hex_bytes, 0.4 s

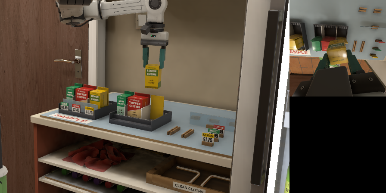R 41 200 1437, 0 100 0, 97 0 -25, 51. Base. Camera 436, 1 22 98, 100 -4 0

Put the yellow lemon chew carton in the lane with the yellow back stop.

6068848E380280EAC3798800800800
